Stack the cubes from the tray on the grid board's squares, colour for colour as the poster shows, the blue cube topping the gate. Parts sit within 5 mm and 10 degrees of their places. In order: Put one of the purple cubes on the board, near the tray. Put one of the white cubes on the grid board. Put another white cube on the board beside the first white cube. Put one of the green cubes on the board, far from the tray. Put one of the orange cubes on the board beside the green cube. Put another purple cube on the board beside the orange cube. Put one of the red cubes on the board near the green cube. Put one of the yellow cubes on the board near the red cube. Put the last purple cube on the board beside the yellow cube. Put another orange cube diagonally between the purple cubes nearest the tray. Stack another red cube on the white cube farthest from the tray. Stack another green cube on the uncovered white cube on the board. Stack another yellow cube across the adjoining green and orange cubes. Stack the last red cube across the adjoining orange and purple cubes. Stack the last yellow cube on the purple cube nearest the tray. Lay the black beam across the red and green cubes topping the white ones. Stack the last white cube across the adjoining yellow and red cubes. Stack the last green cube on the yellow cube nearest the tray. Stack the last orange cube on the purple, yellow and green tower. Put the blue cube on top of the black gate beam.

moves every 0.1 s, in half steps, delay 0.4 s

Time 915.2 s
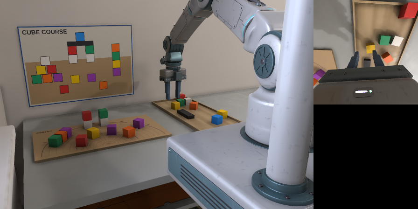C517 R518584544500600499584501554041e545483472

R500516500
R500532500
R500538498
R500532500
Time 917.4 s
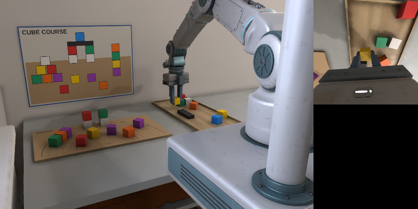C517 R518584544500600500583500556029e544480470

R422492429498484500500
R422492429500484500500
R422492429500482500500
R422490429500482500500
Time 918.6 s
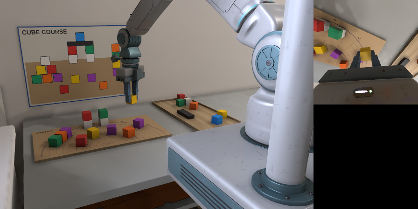C517 R470573501501600500557500582029e520463450

R422492429500482500500
R424492429500484500500
R424490429500484500500
R422492429500482500500e462520476
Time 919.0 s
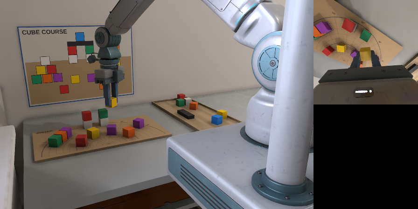C517 R453572485500600500546500589029e512463443

R422496429500482500500
R425504433498484500500
R436524441500484500500
R451544455500486502500
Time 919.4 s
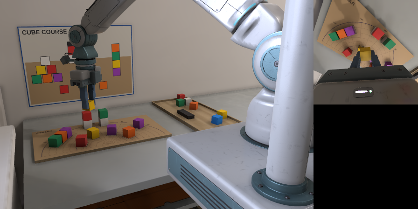C517 R436570470500600500534500594029e503465437

R472550474500488502500
R491544493500492500500
R500526500500496500500
hold
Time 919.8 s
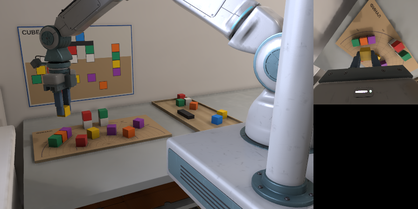C517 R422573457501600500522500597029e494473432

hold
R502500500
hold
R502508500
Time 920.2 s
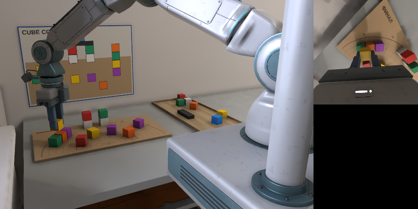C517 R419581455500600500518500598029e492477433

R500520500
R500526500
R500520500
R500510502
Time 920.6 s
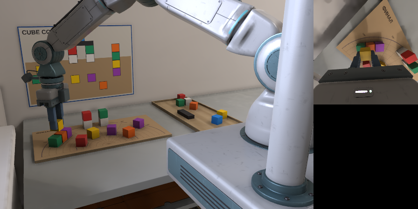C517 R419581455500600500518500598029e492477433

hold
hold
R500504500500500500515
hold
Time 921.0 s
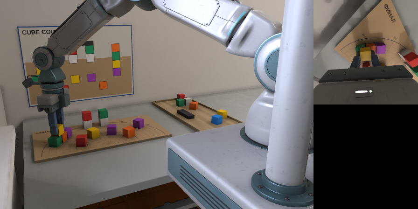C517 R419585455500600500518500598029e491479433

hold
hold
R502486502
R502466502
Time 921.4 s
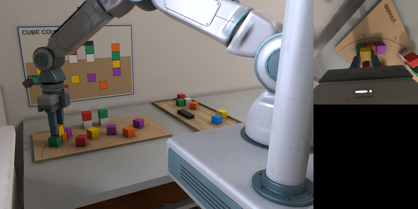C517 R419585455500600500518500598044e491479433

R503444504
R507424509500504502500
R525432529503508504500
R549458557505514505500
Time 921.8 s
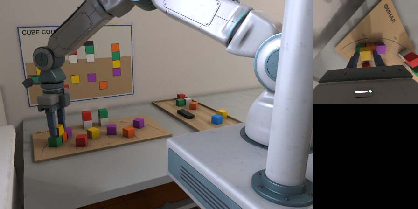C517 R419583455500600500518500598044e492478433

R564488577505516505500
R569502582505518505500
R569508582505518505500
R569508582505518507500
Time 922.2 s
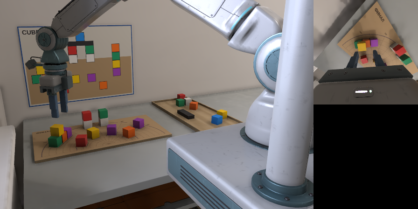C517 R425570461498600502523498597044e499468434

R571510582505516507500
R571510582505516507500
R569508582505518507500
R569508582505518505500
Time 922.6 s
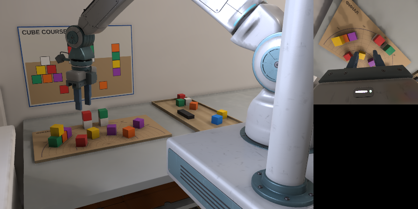C517 R440571479493600506536496593044e508463440

R569510582505518505500
R569510582505516507500
R569510582505516507500
R571508582505518507500
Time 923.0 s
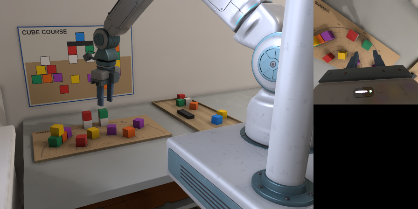C517 R455573496490599511548495588044e517462446

R569508582507518507500
R569508582507518507500
R569510582505518507500
R571510582505516507500
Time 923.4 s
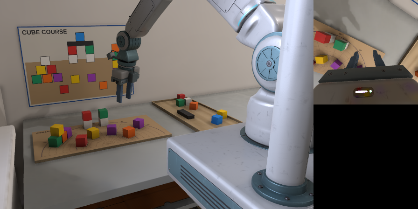C517 R470575514486598516559495581044e525463453

R572508584505516505500
R569508582505518505500
R569508582507518507500
R571510582507518507500
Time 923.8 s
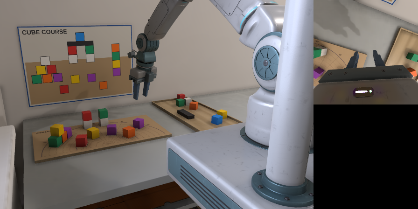C517 R485577532484596522569495572044e534467460

R571508582507518507500
R569508582505518507500
R569508582505516507500
R571508582505516507500
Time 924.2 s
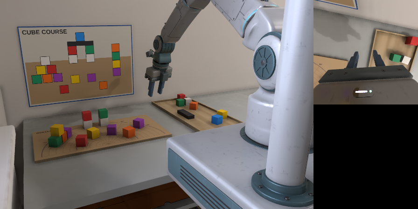C517 R500579549483594529578496562044e542474467

R569510578507516507500
R564510575507516507500
R554510562505514505500
R540510549505512503500
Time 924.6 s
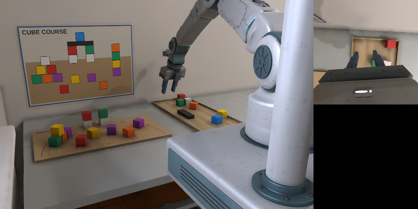C517 R515581567482592534586498552044e551484473

R525506529
R510502513
hold
hold
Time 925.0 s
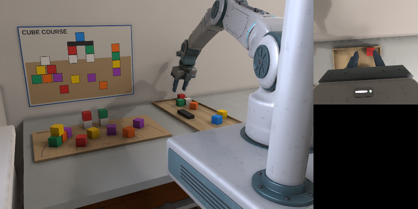C517 R527583581482590539591500542044e555496478

hold
hold
R500516498500502500500
R500532498
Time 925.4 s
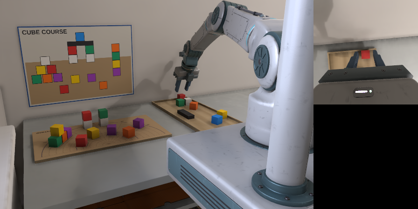C517 R529584582482590540591499542044e556498478

R498538500
R500532502
R500524500
R500516500
R500508500
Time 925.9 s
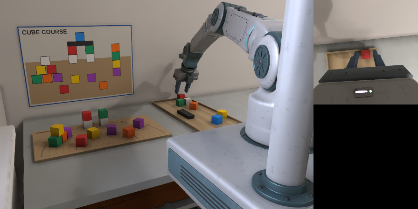C517 R528588582483590540591499541044e555502479

hold
hold
R500500500500500502460
R500500500500500502460
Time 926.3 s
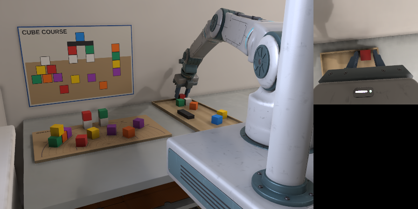C517 R528593582483590540591499541044e555504479

R500500500500500500468
hold
R500496500
R500478498
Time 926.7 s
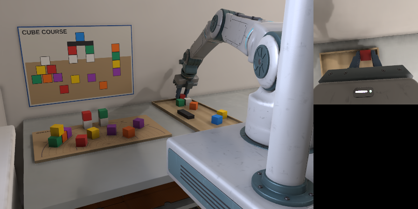C517 R528593582482590540591500541029e555504479

R497456496
R483440480500504500500
R466440463498508500500
R446454441500510500500
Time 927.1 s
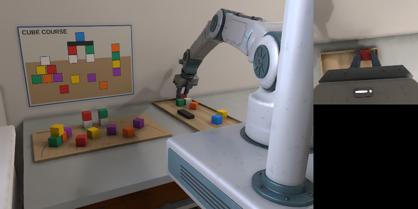C517 R528591582482590540591500541029e555503479

R434474427500510500500e458416464
R429488420500512500500
R427490420498512500500
R425492420498510500500
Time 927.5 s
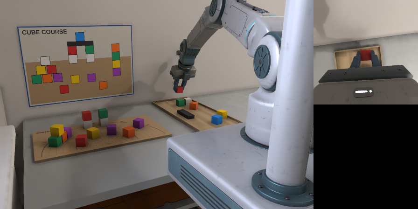C517 R522579575484590541593500536029e551487474

R425492420500510500500
R427492418500512498500
R427492418498512498500
R427492420498512500500
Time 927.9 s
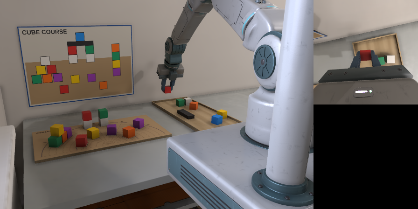C517 R506577558487590542596500529029e538473465

R427492420500512500500
R427492420500510500500
R425492418500510500500
R427492420500512500500
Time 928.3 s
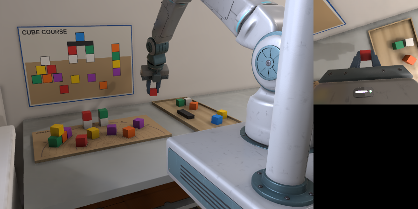C517 R490575541491590543598500520029e522465453

R427490420500512500500
R427492418498512500500
R427492420500512500500
R427492420500510500500
